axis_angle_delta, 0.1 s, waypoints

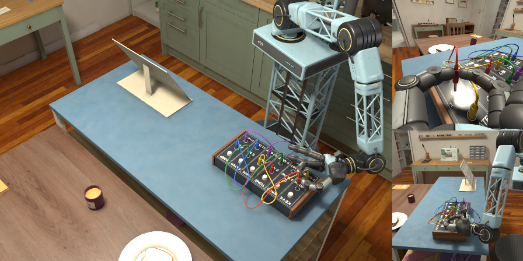R 496 587 126, 93 -36 -11, -36 -93 0, 5, tips 0 -18 158, 30 126 155, 0 10 161, -30 126 155. Base. Camera 1332 1197 1325, -38 -60 -70, -84 54 0

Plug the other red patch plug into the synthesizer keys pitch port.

position: 0.0 -0.1 0.0; rotation: -0.28 -0.96 -0.04 1.7; gripper: 0.0; thumb: 0.0 0.7 -0.4; index: 0.0 0.0 0.0; middle: 0.0 -1.4 -0.8; ring: 0.0 -0.1 0.0
base: 0.0 0.0 0.0
